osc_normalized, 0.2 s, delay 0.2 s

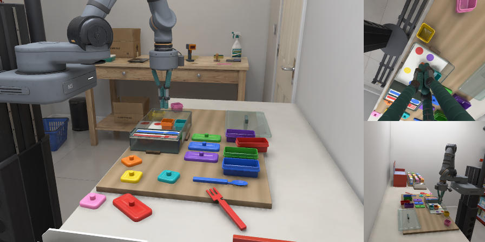R 387 213 102, 0 0 -100, 25 97 0, 2. Base. Camera 644 -830 409, -17 93 -33, 98 18 0

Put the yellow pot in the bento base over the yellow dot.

[-0.087, 0.154, -0.045, 0.000, 0.000, 0.000, 1.00, 0.000, 0.000, 0.000]
